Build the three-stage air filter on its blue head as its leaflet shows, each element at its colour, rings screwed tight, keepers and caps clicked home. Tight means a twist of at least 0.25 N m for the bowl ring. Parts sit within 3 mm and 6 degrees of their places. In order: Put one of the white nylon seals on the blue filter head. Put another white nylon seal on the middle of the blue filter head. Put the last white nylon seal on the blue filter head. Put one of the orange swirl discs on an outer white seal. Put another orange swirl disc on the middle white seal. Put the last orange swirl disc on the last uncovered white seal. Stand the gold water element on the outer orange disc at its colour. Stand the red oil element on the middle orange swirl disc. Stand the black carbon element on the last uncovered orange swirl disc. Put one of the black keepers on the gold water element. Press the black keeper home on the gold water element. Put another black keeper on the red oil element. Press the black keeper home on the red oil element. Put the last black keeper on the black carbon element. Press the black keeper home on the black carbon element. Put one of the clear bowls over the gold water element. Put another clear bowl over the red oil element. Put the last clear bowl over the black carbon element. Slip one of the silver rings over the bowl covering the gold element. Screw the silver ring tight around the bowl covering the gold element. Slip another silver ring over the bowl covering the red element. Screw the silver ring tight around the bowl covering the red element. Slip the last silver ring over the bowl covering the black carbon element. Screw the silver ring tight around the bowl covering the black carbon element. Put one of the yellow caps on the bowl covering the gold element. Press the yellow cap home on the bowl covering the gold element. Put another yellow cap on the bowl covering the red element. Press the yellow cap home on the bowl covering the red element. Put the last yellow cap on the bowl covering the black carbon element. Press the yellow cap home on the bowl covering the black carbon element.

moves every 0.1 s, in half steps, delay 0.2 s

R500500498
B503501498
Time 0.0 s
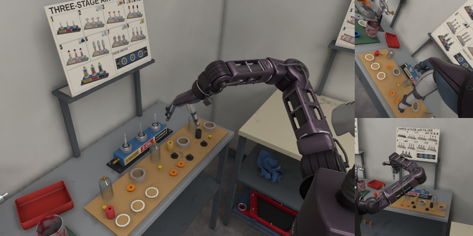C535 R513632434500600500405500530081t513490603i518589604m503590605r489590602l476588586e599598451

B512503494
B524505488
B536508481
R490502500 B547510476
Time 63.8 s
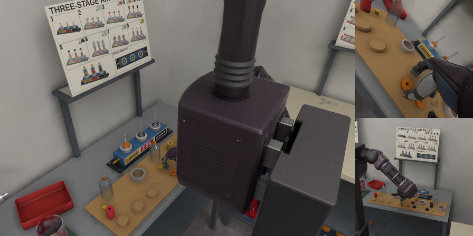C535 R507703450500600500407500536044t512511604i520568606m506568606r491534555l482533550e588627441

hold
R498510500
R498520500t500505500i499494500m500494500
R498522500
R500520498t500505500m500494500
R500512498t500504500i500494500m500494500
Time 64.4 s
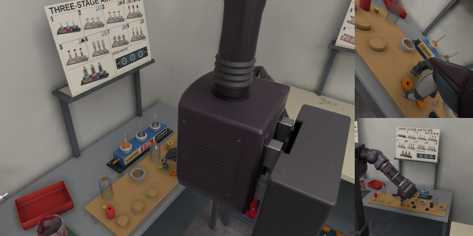C535 R506705451500600500407500536043t512511604i520567606m506567606r491534555l482533550e587628440

Rt500504500i500494500m500494500
Rt500504500i500494500m500494500
Rt500504500i500493500m500494500
Rt500502499i500498499m500498499
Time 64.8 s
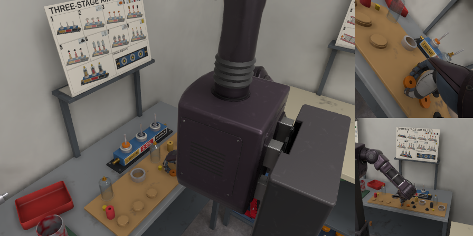C535 R506707451500600500407500536029t512517605i520559606m506559606r491534555l482533550e586630439

Rt501507498i500497498m500497498
Rt501513497i499496498m499496497r500500498l501500498
Rt501514497i499494499m499495498
Ri499494499r500500498
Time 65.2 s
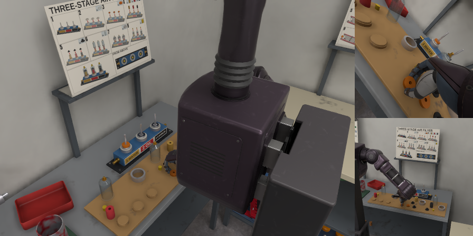C535 R506707451500600500407500536027t512516605i520556606m506556606r491534555l482533550e586630439

R498490498t501511498r500500498l501500498
R498470500i499492498r500500498
R496448503r500500498l500500498
R493430507
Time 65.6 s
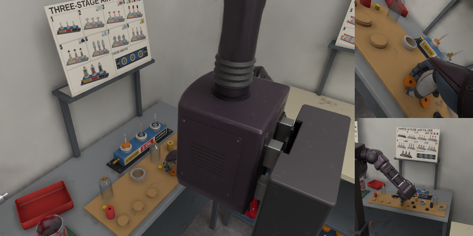C535 R506707451500600500407500536025t512519604i520557606m505556605r491534553l482533548e586629439

R484422515r500500498l500500498
R475422522e490450548
R465426534
R455432548t501512498i499493498r500501498l500501499
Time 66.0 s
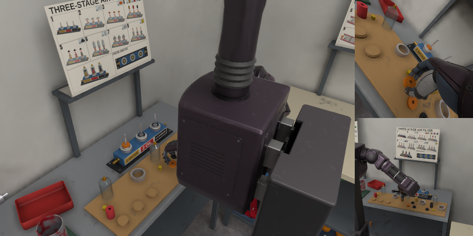C535 R505694452500600500407500536025t512519604i520556606m505555605r492534551l482533546e588622445

R445442560
R439452569
R433462574
R430470577m501496499r500501499l500501499
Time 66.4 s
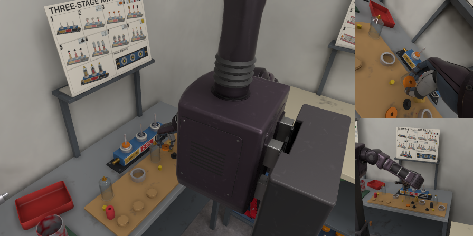C535 R497680462500600500407500536025t512519604i520556605m505555605r492535549l482534544e582615454

R430478577500502500500
R430482577
R435486572
R444492562
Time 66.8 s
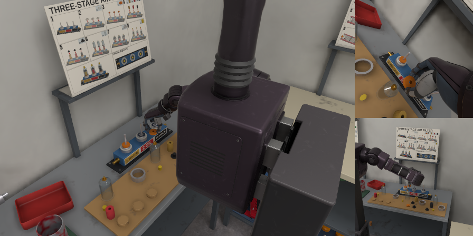C535 R483674478500600499407500536025t512519604i520556605m505556605r492536548l482535543e570617459

R455500548
R467506534
R481508519
R493504507
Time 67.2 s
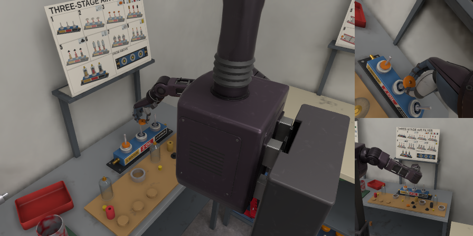C535 R472672490500600499407501536025t512519604i520556605m506556605r492536548l482535543e555619461

hold
hold
hold
R500500498502500500500
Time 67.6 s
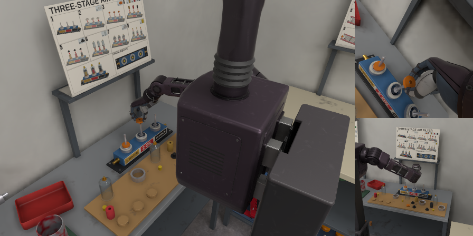C535 R469673494500600499407500536025t512519604i520556605m506556605r492536548l482535543e551620460

hold
hold
Rt502512497r500501499
hold
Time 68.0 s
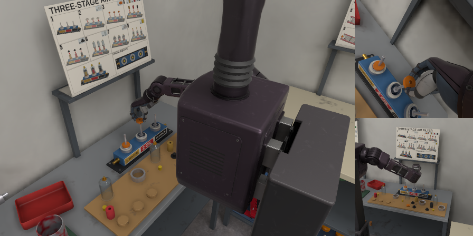C535 R469673494500600500407500536025t512519604i520556605m506556605r492536548l482535543e552620460

hold
R501498496
hold
R501498496
hold
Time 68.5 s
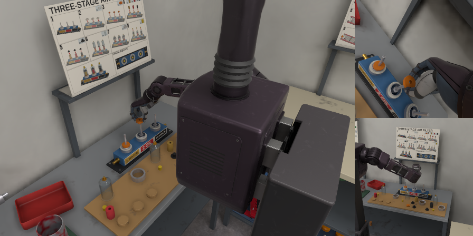C535 R469673494500600500407500536025t512519604i520557605m506556605r492537547l482535543e552620460

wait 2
R502500498
R504504497
R504506497
R502508498
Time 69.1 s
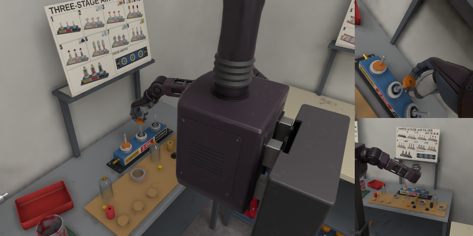C535 R469673494500600500407500536025t513519604i520557605m506556605r492537547l482535543e552620460

R500508498
R500508498
R500508498
R501508496
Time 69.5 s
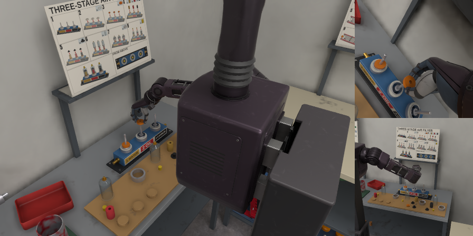C535 R470675494500600500407500536025t513519604i520557605m506556605r492537547l482535543e552621460

R499506496
R499506496
R500506498
hold
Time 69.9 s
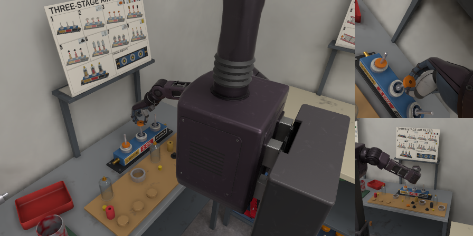C535 R470677494500600500407500536025t513519604i520557605m506556605r492537547l482535543e552622460

hold
hold
R502514498
R502532498
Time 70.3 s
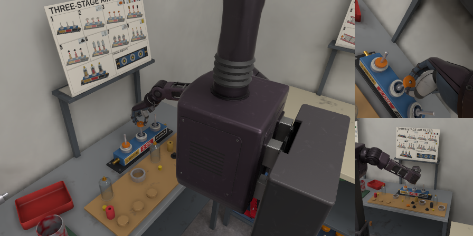C535 R470678494500600500407500536025t513519604i520557605m506556605r492537547l482535543e551622459

R499544496
R499544496
R500540498
R502534498t502509498i499494498m500497499
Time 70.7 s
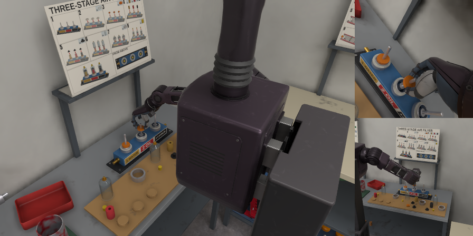C535 R470685494500600500407500536025t513519604i520557605m506556605r492537547l482535543e550624458

R500522498t501503500i500498500m500499500
Rt500499500i500501500m500501500
Rt500497500i500503500m500503500
Rt500495500i500505500m500505500
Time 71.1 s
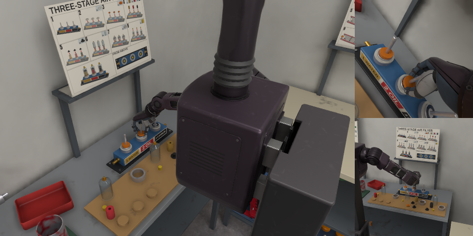C535 R470691494500600500407500536026t513518604i520557606m506556605r492537547l482535543e547627456

Rt500491500i500511500m500512500r500498502l500500502
Rt500494500i500508500m500509500r500499503l500499503
Rt500497500r500499504l501498505
Rr500499503l500499503
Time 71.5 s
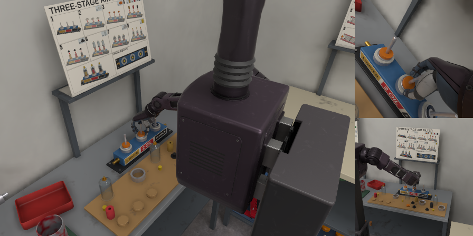C535 R470691494500600500407500536041t513512604i520565606m506565606r492536548l482535544e547627456

Rt500501500r500498504l500500503
Rl500500502
Rr500499503
hold
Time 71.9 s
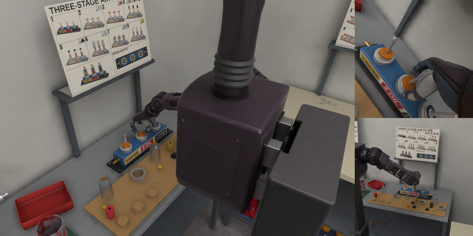C535 R470691494500600500407500536045t513511604i520568606m506568605r492534552l482533548e547627456

Rl500500501
Rr500501501
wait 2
R501476496l501500500
R501450496
R500426498
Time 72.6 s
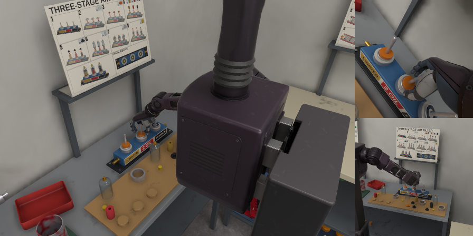C535 R470690494500600500407500536044t513511604i520568606m506568605r492534555l482533550e547627456

R501416496
R516422487500502500500
R536442474500504500500
R560474457498506500500
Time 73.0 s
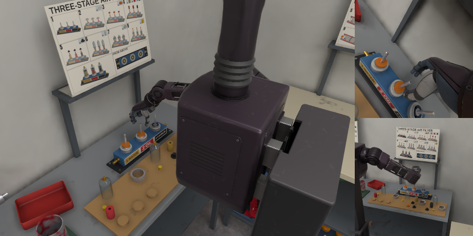C535 R470676494500600501407500537044t513511604i520568606m506568605r492534555l482533550e552622459

R578502444498508500500
R591526436500510500500
R590538434500510500500
R586546435498508498500
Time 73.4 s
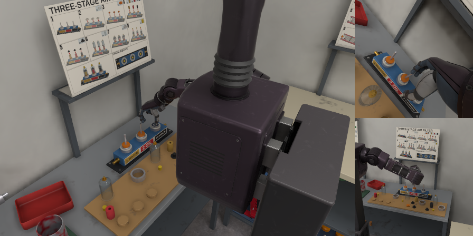C535 R483672485500600501409500541044t513511604i520568606m506568605r492534555l482533550e566617460

R585552437498508498500
R583560439500508498500
R578568444500508500500
R565578453500508500500
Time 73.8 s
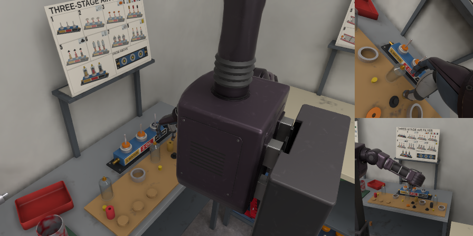C535 R501681472500600500412500547044t513511604i520568606m506568605r492534555l482533550e582613456

R551582463500506500500
R531572477
R514556487
R501530496
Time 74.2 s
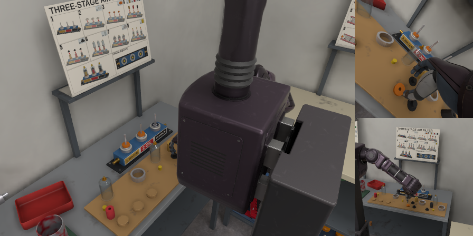C535 R514697463499600500414499551044t513511604i520568606m506568605r492534555l482533550e591619446

hold
hold
hold
hold
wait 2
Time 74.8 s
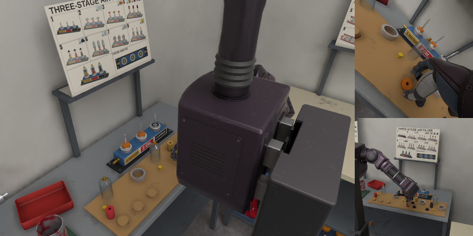C535 R515703463500600500414500551044t513511604i520568606m506568605r492534555l482533550e591623442

R498500500
hold
R498500500
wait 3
R498510498
R498518500t500505500i500495500m500495500
R498522500
R498520500t500505500i500495500m500495500
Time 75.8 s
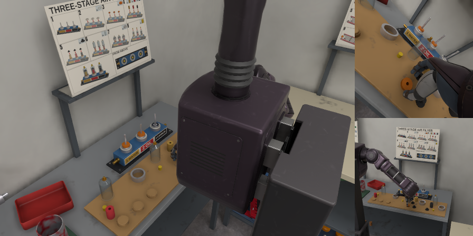C535 R514704463500600500414500551044t513511604i520568606m506568605r492534555l482533550e591624442

R498512498t500504500i500494500m500495500
R500504498t500504500i500494500m500495500
Rt500504500i500494500m500494500
Rt500504500i500494500m500494500
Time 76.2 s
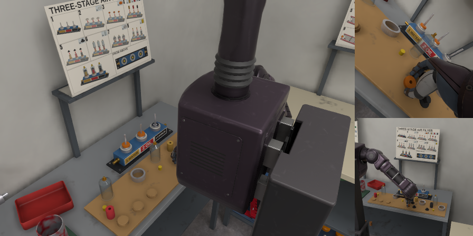C535 R514707463500600500414500551032t513517604i520561606m506561605r492534555l482533550e589626441

Rt499500500i500498500m500499500
Rt500505499i499497499m500498499
Rt501511498i499496498m499497498r500500498l500500498
Rt502514497i499494498m499495498
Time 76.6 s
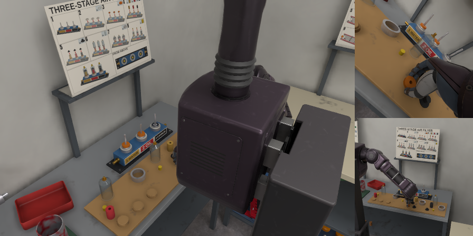C535 R514707463500600500414500551028t512517605i521557606m506558606r492534555l482533550e589626440

Rr500500497
R496490501t501513497i499493499m500494498l500500498
R495472505r500500498
R487454520r500500498l501500498
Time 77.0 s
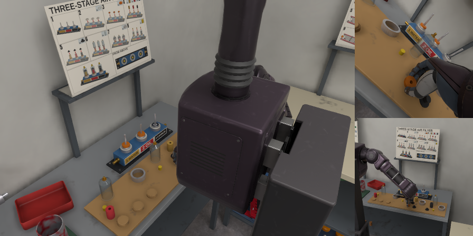C535 R514707463500600500414500551026t513519604i520557605m505557605r492534553l482533548e589626440

R472442541i499493498r500500498l501501498
R458438562
R451440573r500500498l500500498
R449440580
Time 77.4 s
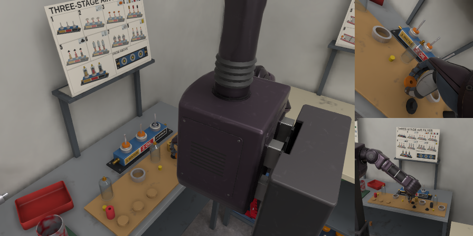C535 R511698469500600500414499551025t513519604i520556606m505557605r492534551l483534545e589621446

R447438580500502500500
R447438580r499501498l500501499
R449438580
R449440580
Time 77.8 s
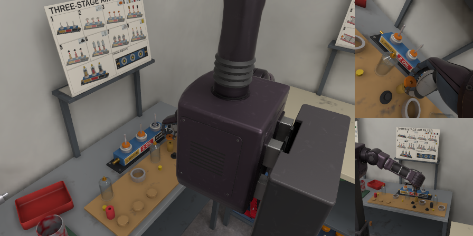C535 R500685485500600500415500552025t512519604i520556605m505557605r492534549l482534544e580614456

R449440580
R450450577
R453464573
R463486555
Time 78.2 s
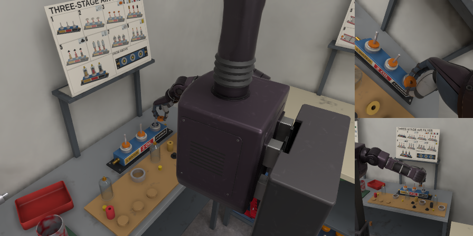C535 R490673502500600500415500552025t512519604i520556605m505557605r491535548l482535543e570611462

R477510532
R490520514
hold
hold
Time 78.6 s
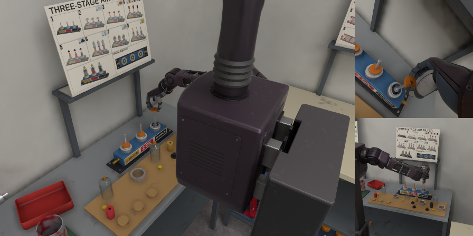C535 R484672513500600499414500552025t512519604i520556605m505557605r491535548l482535543e558614464

R501500496
hold
hold
hold
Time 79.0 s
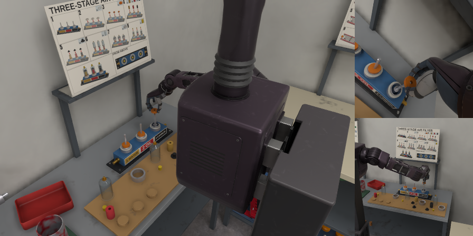C535 R484673513500600500415500552025t512519604i520556605m505557605r491535548l482535543e557615463

hold
hold
R501498496
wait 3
R501500496
R501502494
R501506496
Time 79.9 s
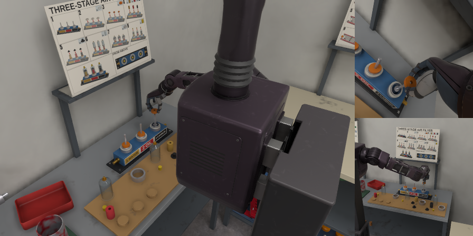C535 R484673513500600500415500552025t512519604i520556605m505557605r491535548l482535543e557615463

R501508496
R499510496
R500508498
R500506498
